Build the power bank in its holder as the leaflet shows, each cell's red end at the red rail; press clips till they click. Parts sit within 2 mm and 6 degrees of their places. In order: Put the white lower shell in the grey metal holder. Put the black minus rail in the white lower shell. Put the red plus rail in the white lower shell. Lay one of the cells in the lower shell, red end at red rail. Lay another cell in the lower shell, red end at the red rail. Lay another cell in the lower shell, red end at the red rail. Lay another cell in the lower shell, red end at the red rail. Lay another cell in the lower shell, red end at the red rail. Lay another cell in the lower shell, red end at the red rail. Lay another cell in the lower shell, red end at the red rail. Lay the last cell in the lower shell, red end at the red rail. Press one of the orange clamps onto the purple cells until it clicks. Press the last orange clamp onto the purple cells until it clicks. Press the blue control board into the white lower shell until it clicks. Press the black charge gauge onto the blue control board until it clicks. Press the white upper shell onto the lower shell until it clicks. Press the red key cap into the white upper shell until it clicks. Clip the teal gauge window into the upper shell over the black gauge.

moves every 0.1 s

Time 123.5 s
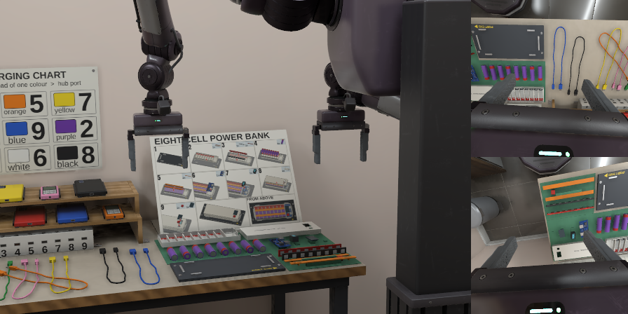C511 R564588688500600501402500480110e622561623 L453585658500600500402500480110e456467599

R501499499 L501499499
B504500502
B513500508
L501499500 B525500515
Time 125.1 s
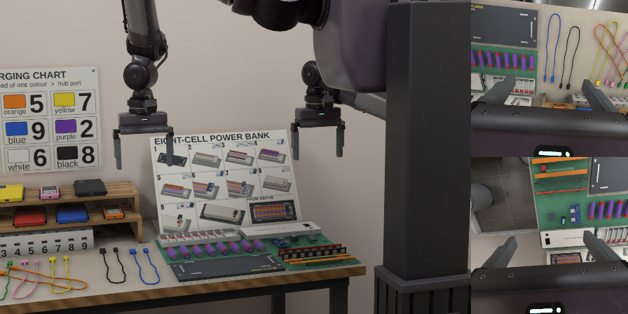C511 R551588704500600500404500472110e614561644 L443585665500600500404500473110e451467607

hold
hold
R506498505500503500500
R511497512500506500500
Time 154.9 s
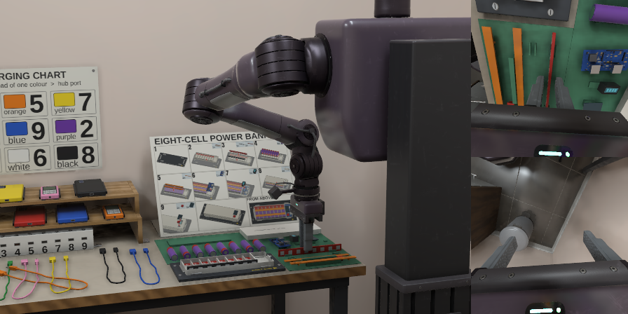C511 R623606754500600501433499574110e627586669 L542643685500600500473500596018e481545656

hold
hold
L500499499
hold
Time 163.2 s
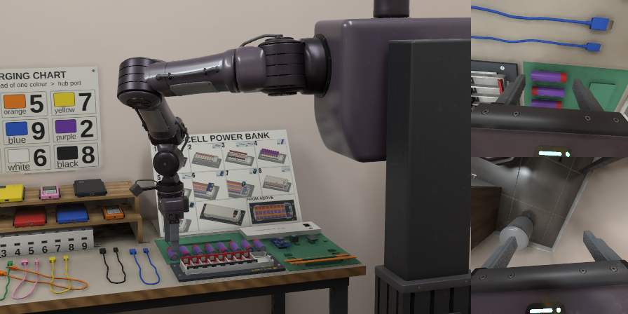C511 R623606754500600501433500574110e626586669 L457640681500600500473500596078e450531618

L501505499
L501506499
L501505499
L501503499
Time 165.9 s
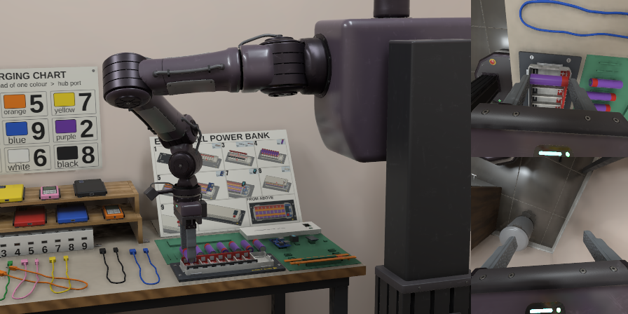C511 R623606754500600501433500574110e627586669 L469635654500600500473500596064e447528594

hold
hold
L501500499
L500502499
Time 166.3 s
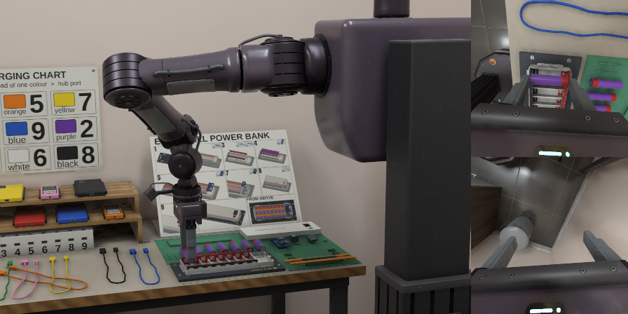C511 R623606754500600501433499574110e627586669 L469636654500600500473500596064e447528594

L500505500
L501508500
L501509499
L501508499500500500510
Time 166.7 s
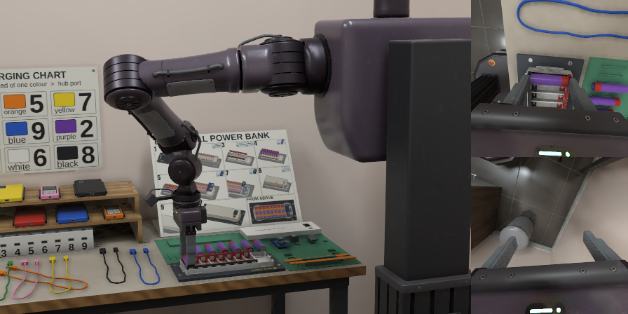C511 R623606754500600501433500574110e627586669 L469640654501600500473500596064e447529595

L501504499500500500508e500499508
hold
hold
hold
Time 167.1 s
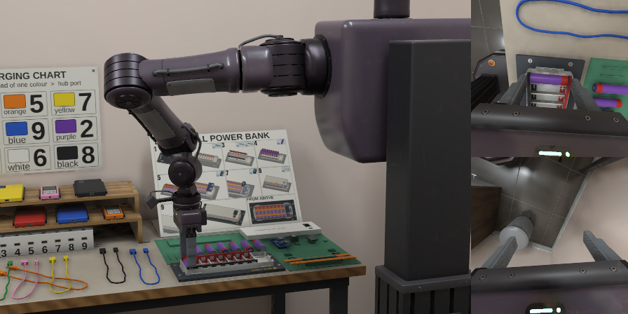C511 R623606754500600501433499574110e626586669 L469640654501600500473500596072e447528596

hold
hold
hold
L501494502
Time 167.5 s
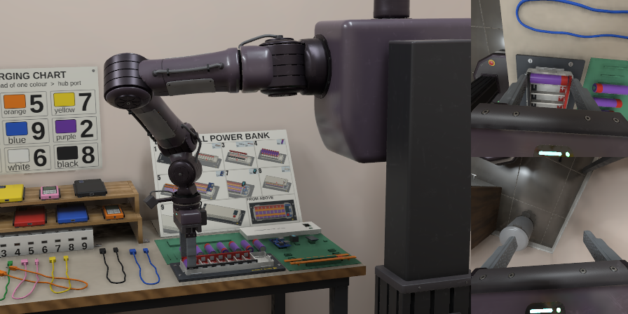C511 R623606754500600501433499574110e626586669 L469640654501600500473500596072e447528596

L500490507500500500506
L499491519
L497495532
L496498541
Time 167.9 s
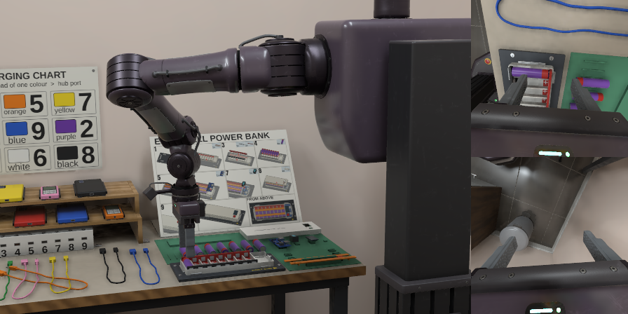C511 R623606754500600501433499574110e627586669 L467637664501600500473500596074e448528602

L496499544
L496500541
L497501534
L498503522
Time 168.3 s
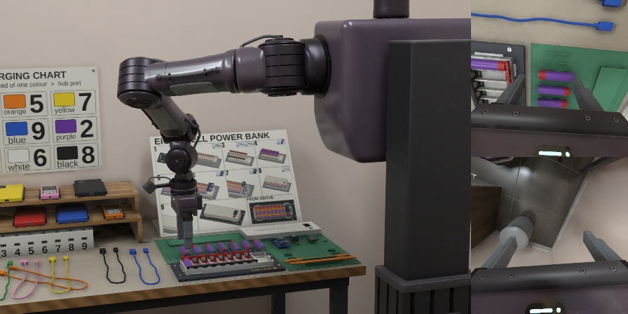C511 R623606754500600501433500574110e627586669 L465638682501600499473501596078e450531618

L499505511
hold
L501500500
hold
hold
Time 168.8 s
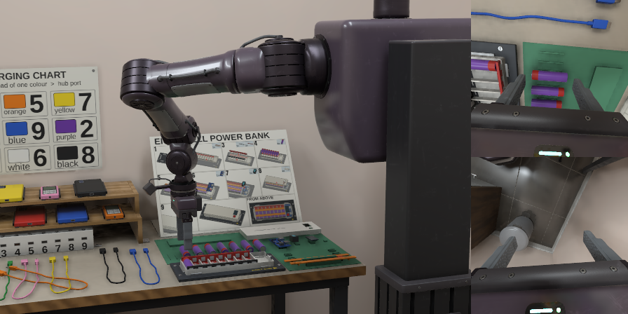C511 R623606754500600501433499574110e627586669 L465639684501600500473500596078e451532621

L500502499
L500506499
L501506499
L501505499
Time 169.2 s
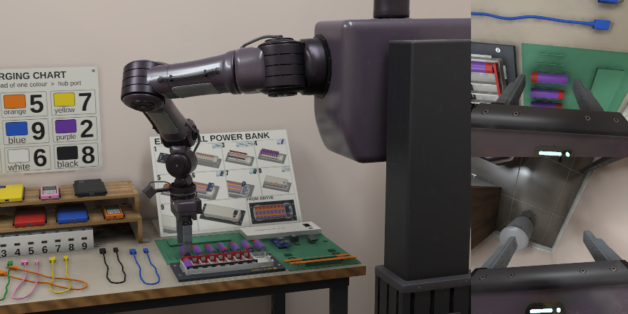C511 R623606754500600501433499574110e626586669 L464642684501600500473500596078e452533622

L501504499
L501502499
L501500499
hold
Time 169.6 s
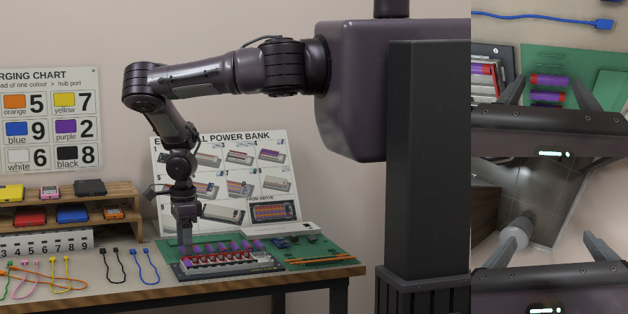C511 R623606754500600501433499574110e626586669 L465643684501600500473500596078e452533622

L501499499500500501475
hold
hold
hold
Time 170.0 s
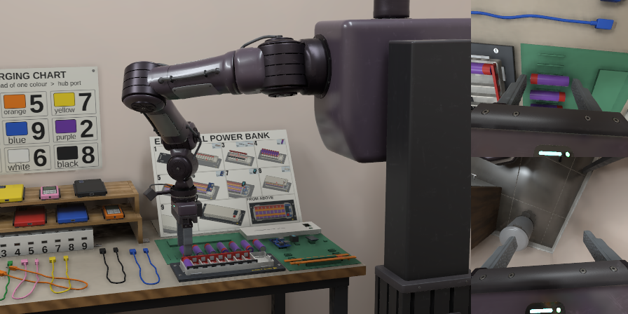C511 R623606754500600501433499574110e626586669 L465643684500600500473500596067e452533622

hold
hold
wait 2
L501491499e500494501
L501482498500503500500
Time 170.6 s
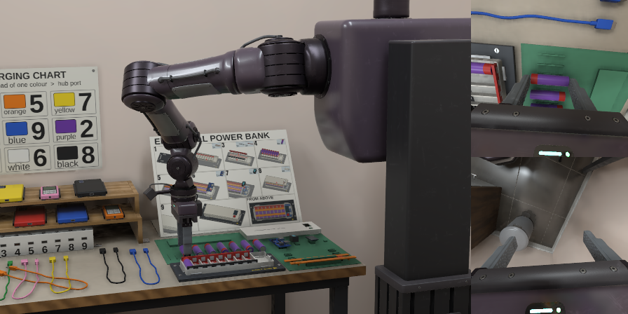C511 R623606754500600501433500574110e627586669 L464642684500600500473500596064e452532622

L503477494500517500500
L504478489500533500500
L505485485500544500500
L506494483500549500500
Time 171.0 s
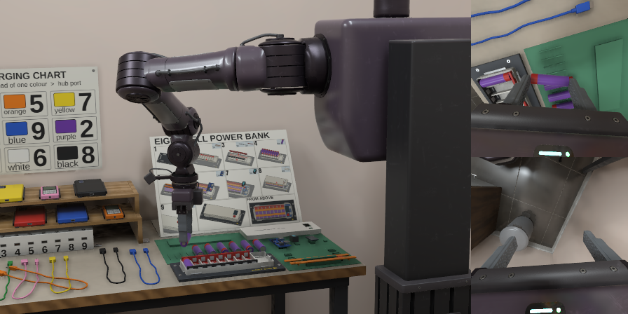C511 R623606754500600501433500574110e627586669 L466633680500600500518500598064e450528617

L506499482500551500500e497493492
L506499483500552499500e498494493
L506499484500551499500e498495493
L506499483500551500500e498495492
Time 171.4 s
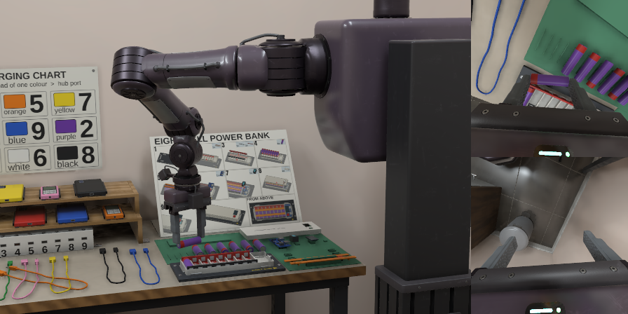C511 R623606754500600501433499574110e626586669 L469633672501600500583499556064e449525612

L506499482500552500500e498496492
L506499483500552500500e498498491
L506499484501551500500e499503488
L506499483500551500500
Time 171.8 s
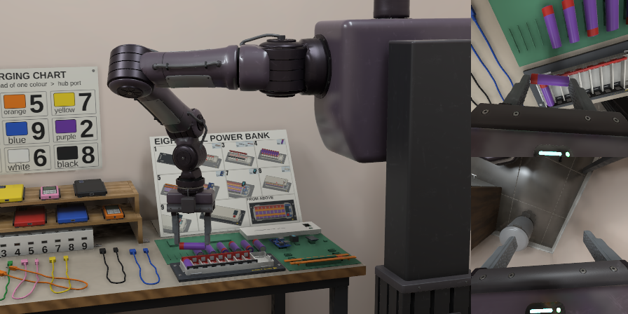C511 R623606754500600501433500574110e626586669 L471633665500600500598500479064e448524606

L505499482500552500500
L506500483500551500500
L506500484500548500500
L505500486500542500500
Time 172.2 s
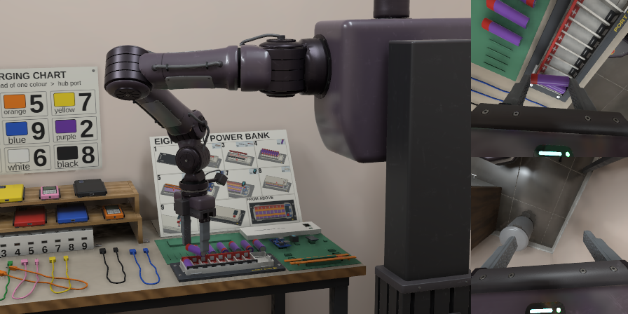C511 R623606754500600501433499574110e626586669 L474633658500600500555500417064e447525600

L504503490500529500500
L502506495500517500500
L501504497500508500500
hold
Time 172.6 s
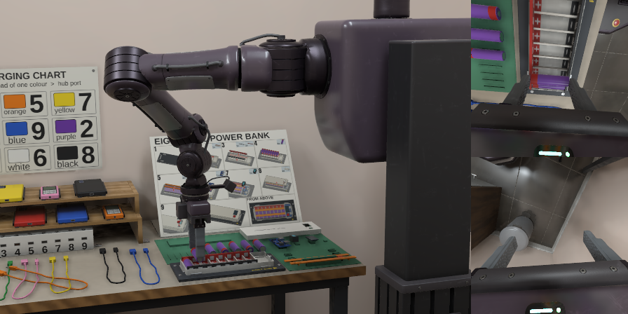C511 R623606754500600501433500574110e626586669 L474635655500600500527500404064e447525599

hold
hold
L502500500
L502502500
L501505499
